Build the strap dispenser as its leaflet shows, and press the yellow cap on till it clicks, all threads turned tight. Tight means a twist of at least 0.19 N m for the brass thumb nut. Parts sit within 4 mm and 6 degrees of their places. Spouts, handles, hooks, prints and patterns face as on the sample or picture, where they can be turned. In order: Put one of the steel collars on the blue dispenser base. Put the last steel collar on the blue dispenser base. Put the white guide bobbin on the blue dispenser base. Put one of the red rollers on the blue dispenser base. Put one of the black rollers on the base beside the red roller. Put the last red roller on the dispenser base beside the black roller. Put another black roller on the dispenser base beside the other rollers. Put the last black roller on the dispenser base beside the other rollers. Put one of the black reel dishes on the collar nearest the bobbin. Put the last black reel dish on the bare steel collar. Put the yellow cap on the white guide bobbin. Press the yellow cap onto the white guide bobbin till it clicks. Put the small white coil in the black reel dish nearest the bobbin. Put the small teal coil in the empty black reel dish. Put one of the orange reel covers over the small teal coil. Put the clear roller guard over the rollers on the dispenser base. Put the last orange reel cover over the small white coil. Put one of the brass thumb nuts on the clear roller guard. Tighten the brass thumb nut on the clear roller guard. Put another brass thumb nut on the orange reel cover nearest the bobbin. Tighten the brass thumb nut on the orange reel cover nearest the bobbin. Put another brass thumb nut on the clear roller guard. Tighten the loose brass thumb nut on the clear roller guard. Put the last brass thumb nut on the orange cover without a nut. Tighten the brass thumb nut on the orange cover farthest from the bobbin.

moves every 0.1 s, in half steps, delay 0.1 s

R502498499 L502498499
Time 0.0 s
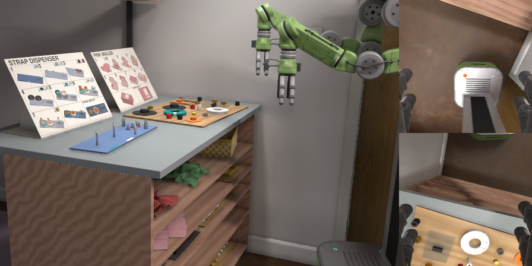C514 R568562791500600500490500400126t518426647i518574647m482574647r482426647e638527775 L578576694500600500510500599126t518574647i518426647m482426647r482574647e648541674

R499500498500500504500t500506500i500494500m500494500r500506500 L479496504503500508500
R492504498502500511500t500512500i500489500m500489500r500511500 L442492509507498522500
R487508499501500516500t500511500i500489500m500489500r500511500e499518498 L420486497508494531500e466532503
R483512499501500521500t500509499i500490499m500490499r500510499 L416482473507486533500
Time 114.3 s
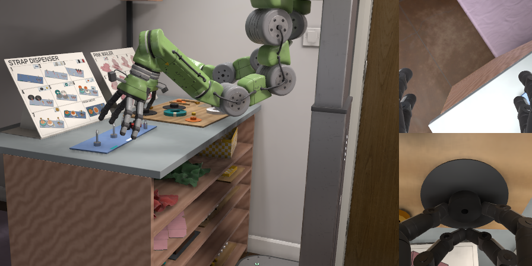C514 R433605775468594512465500406034t518474646i518525646m482505645r482495645e525561744 L440580581462591483444492582126t518574647i518426647m482426647r482574647e523566618

R503474501
R503456501503500501500
R503444501
R503448501
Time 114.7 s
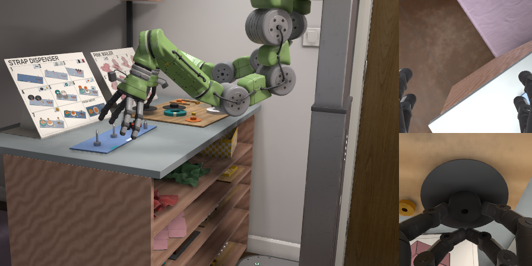C514 R433597775468594513465501406034t518474646i518525646m482505646r482495645e524559744 L440580581462591483444492582126t518574647i518426647m482426647r482574647e523566618

R501460502
R503476501
hold
hold
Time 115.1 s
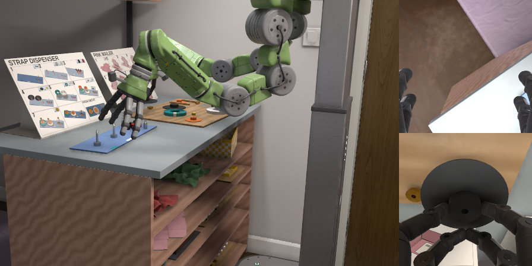C514 R433591775468594513465501406034t518474646i518525646m482505646r482495645e523557744 L440580581462591483444492582126t518574647i518426647m482426647r482574647e523566618

hold
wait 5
B500502500
B500510500
B500520500
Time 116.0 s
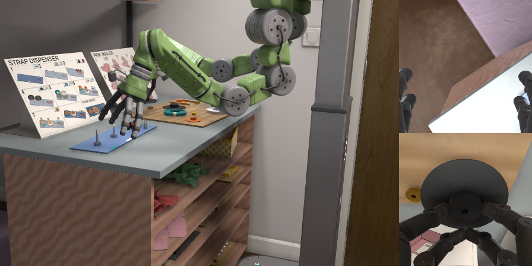C514 R433592775468594513465500406034t518474646i518525646m482505646r482495645e523557743 L440580581462591483444492582126t518574647i518426647m482426647r482574647e522566616

B500530500
B500539500
B500547500
B500553500
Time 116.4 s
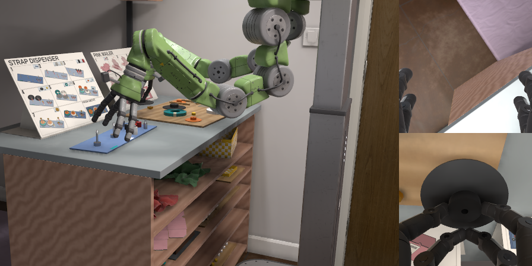C514 R428592762468594513465500406034t518474646i518525646m482505646r482495645e517557727 L435580567461591483444492582126t518574647i518426647m482426647r482574647e516566601

B500556500
B500557500
B500557500
B500555500
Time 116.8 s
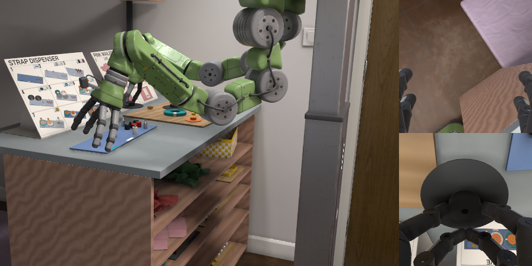C514 R419592738468594513465501406034t518474646i518525646m482505646r482495645e508557704 L426580543462591483444492582126t518574647i518426647m482426647r482574647e508566578

B500551500
B500546501
B500538501
B500529500
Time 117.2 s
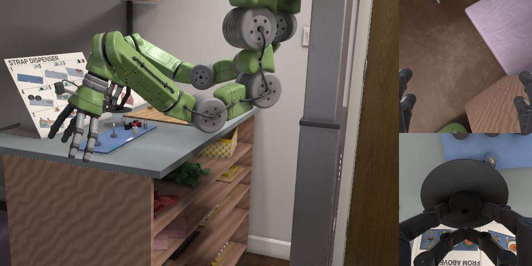C514 R411591717468594513465501406034t518474646i518525646m482505646r482495645e501557685 L418580522462591483444492582126t518574647i518426647m482426647r482574647e501566559

B500518500
B500508500
hold
hold
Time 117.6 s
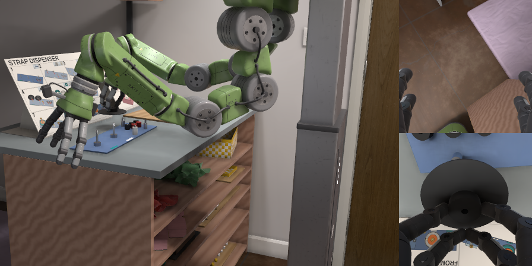C514 R409592711468594513465501406034t518474646i518525646m482505646r482495645e499557680 L416580516462591483444492582126t518574647i518426647m482426647r482574647e499566554

hold
hold
hold
hold
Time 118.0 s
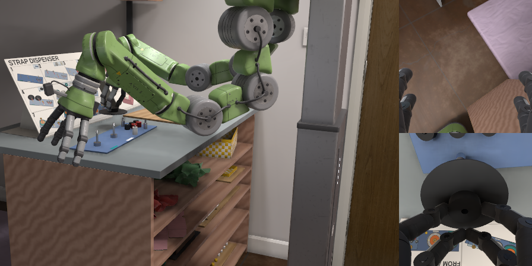C514 R409592711468594513465501406034t518474646i518525646m482505646r482495645e499557680 L416580517462591483444492582126t518574647i518426647m482426647r482574647e499566554

hold
hold
R506496487500496500500
R512494466500492500500
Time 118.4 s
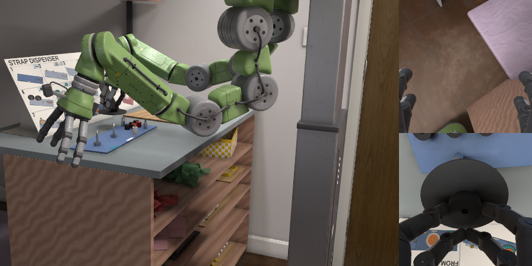C514 R409592711468594513465501406034t518474646i518525646m482505646r482495645e499557679 L416580517462591483444492582126t518574647i518426647m482426647r482574647e499566554

R517492442500486500500
R519488422498480501500
R521486411500478500500
R524488407499476498500
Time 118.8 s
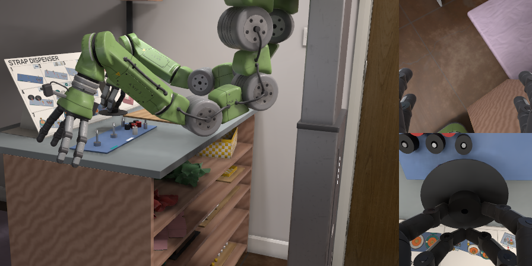C514 R412590696466594509477500403034t518474646i518525646m482505646r482495645e503561673 L416580517462591483444492582126t518574647i518426647m482426647r482574647e499566554

R523488405497476499500
R523488409498476501500
R521490418500478500500
R519494429499482498500
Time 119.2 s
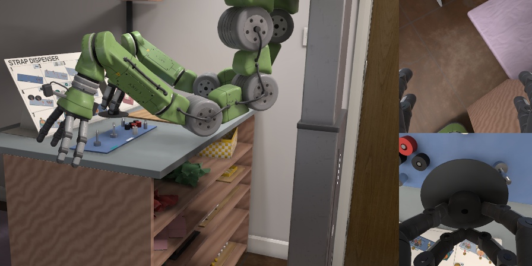C514 R416587676465594502494500400034t518474646i518525646m482505646r482495645e507564665 L416580517462591483444492582126t518574647i518426647m482426647r482574647e499566554

R514502448499488498500
R510508467499492498500
R506516484497494499500
R504518495
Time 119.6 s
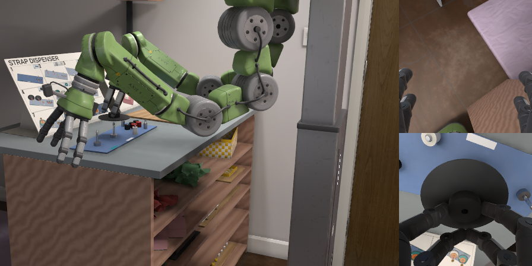C514 R418588665466594499503500400034t518474646i518525646m482505646r482495645e508566662 L416580517462591483444492582126t518574647i518426647m482426647r482574647e499566554

R503510501
hold
hold
hold
R501502502
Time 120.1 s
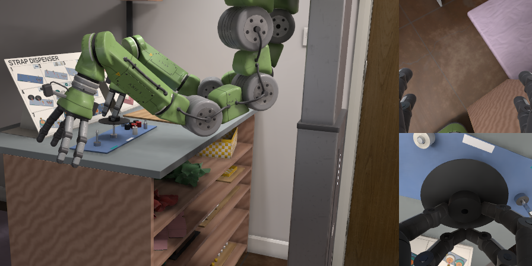C514 R418591665465594498504499400034t518474646i518525646m482505646r482495645e509567662 L416580517462591483444492582126t518574647i518426647m482426647r482574647e499566554

R500504500
R500504500
R503504501
R503506501
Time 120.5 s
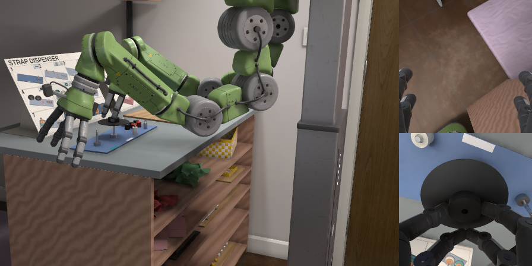C514 R418592665466594498504499400034t518474646i518525646m482505646r482495645e509567662 L416580517462591483444492582126t518574647i518426647m482426647r482574647e499566554

R503508501
R503508501
R504508502
R504508502
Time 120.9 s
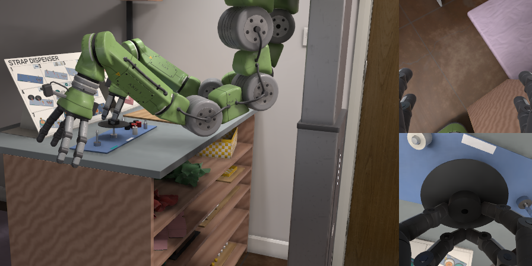C514 R418594665466594498504499400034t518474646i518525646m482505646r482495645e510568662 L416580517462591483444492582126t518574647i518426647m482426647r482574647e499566554

R503510501
R503510501
R503508501
R501508502
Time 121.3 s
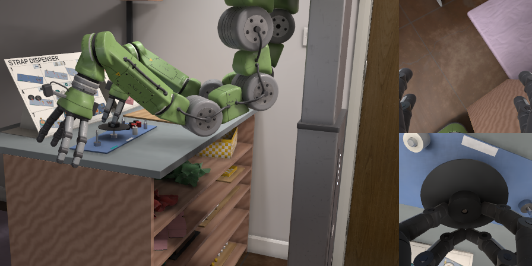C514 R418596665466594498504499400034t518474646i518525646m482505646r482495645e510569662 L416580517462591483444492582126t518574647i518426647m482426647r482574647e499566554

R503508501
R504508502
R503510501
R503510501
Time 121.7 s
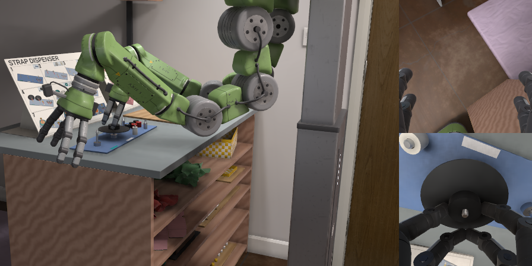C514 R418599665466594498504499400034t518474646i518525646m482505646r482495645e511570662 L416580517462591483444492582126t518574647i518426647m482426647r482574647e499566554

R503508501
R503508501
R504508502
R504508502
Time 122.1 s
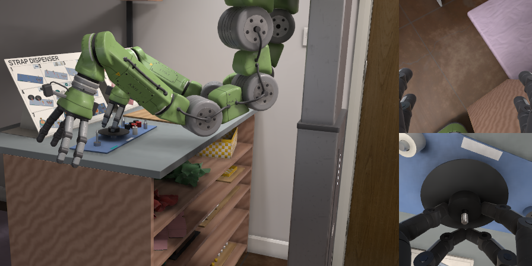C514 R418601665465594498504499400034t518474646i518525646m482505646r482495645e512571662 L416580517462591483444492582126t518574647i518426647m482426647r482574647e499566554

R503508501t500513496i500482494m500484492r500515492
R503506501t500504499i500494499m500494498r500505498
R501502502t500499500i500501500m500501500r500499500
Rt500499500i500501500m500501500r500499500
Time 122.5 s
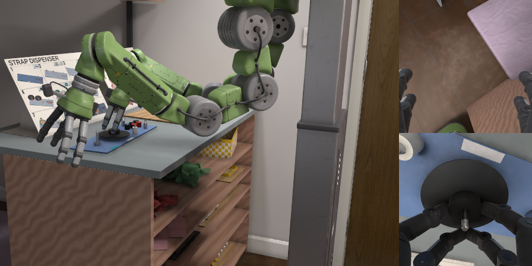C514 R418603665466594498504499400037t518473646i518526647m482506646r482493646e512571662 L416580517462591483444492582126t518574647i518426647m482426647r482574647e499566554

Rt500498500i500501500m500502500r500499500
Rt500498500i500502500m500502500r500498500
Rt500494500i500505500m500507500r500493500
Rt500489500i500512499m500518500r500481500
Rt500491500i500515499m500524500r500476500
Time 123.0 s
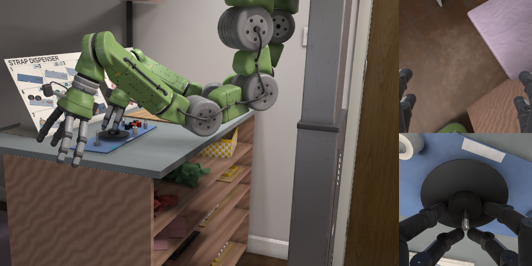C514 R418603665466594498504499400050t518466646i518532647m482514646r482485646e512571662 L416580517462591483444492582126t518574647i518426647m482426647r482574647e499566554

Rt500496500i500508500
R503496501t500501500i500501500m500511500r500489500
R503480501t500503500i500496500
R505458504t500504500i500495500
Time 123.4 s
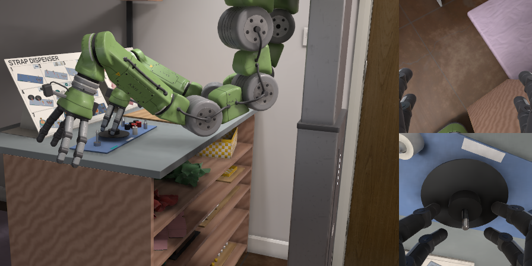C514 R418601665465594498504499400059t518463646i518539646m482533646r482467646e511571662 L416580517462591483444492582126t518574647i518426647m482426647r482574647e499566554

R509436518501504502500i500495500
R514424536501508502500
R521448567500514500500
R529480593498520501500
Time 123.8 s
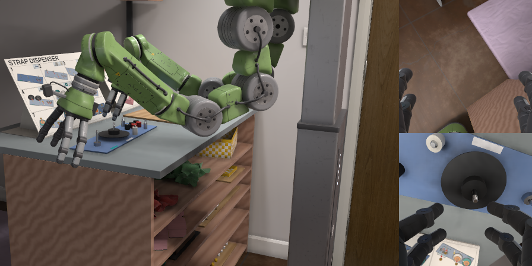C514 R421588673464593501498500400052t518466647i518534646m482533646r482466646e510567665 L416580516462591483444492582126t518574647i518426647m482426647r482574647e499566554

R532498606499522503500
R533504607502522503500
R533504604501522502500
R535504603501522502500
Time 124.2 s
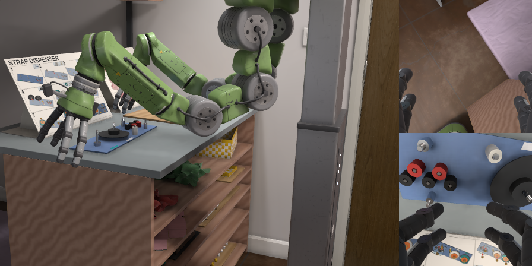C514 R428588696463593506481499402052t518466647i518534646m482533646r482466646e515569673 L416580517462591483444492582126t518574647i518426647m482426647r482574647e499566554

R533502604502522503500
R533504604502524503500
R533504604501524502500
R533504604501522502500
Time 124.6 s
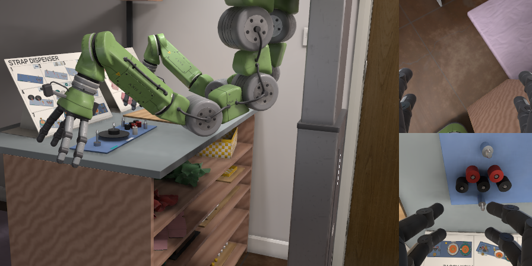C514 R435589719463592513464499407052t518466647i518534646m482533646r482466646e518570681 L416580517462591483444492582126t518574647i518426647m482426647r482574647e499566554

R533502604502522503500
R533504604504522502500
R534504602504522502500
R534504602501524502500
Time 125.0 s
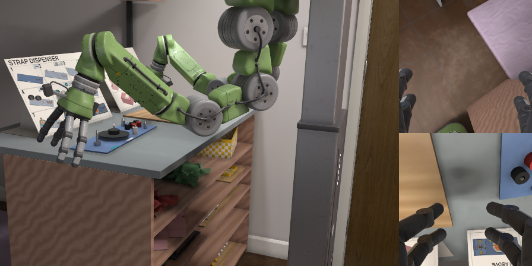C514 R443590742464591521450500414052t518466647i518534646m482533646r482466646e520569689 L416580517462591483444492582126t518574647i518426647m482426647r482574647e499566554

R534502602501524502500
R535502603504522502500
R533502604504522502500
R534504602504522502500
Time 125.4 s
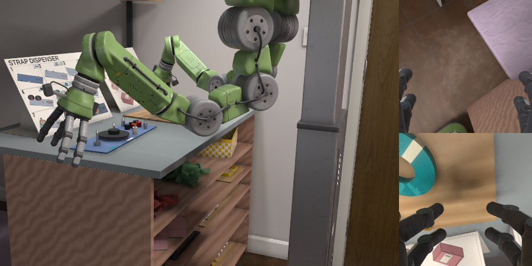C514 R450591765467590527435500424052t518466647i518534646m482533646r482466646e521566699 L416580517462591483444492582126t518574647i518426647m482426647r482574647e499566554

R534504602504522502500
R534502602504522502500
R534502602504524502500
R534502602504524502500
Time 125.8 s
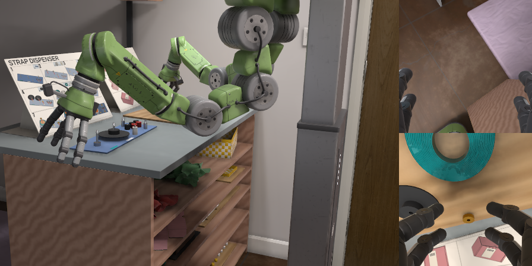C514 R458593788472590534423500436052t518466647i518534646m482533646r482466646e522560709 L416580517462591483444492582126t518574647i518426647m482426647r482574647e499566554

R532502598504522502500
R530502595504520502500
R527506580504518502500
R521510560504514502500
